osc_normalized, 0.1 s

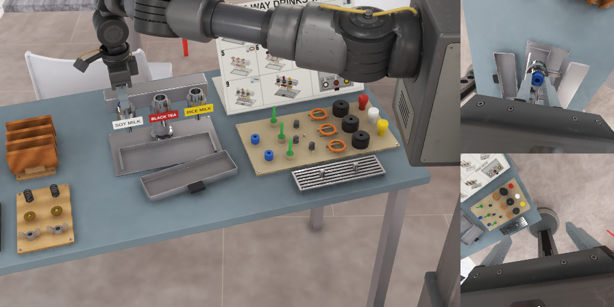R 457 -7 447, 0 0 -100, 0 -100 0, 110. L 397 755 194, 0 0 -100, 97 25 0, 22. Base. Camera -840 465 1131, 74 2 -67, 0 -100 -3

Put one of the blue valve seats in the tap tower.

[0.000, 0.000, 0.000, 0.000, 0.000, 0.000, -1.00, 0.002, -0.002, -0.001, 0.000, 0.000, 0.000, 0.70, 0.000, 0.000, 0.000]
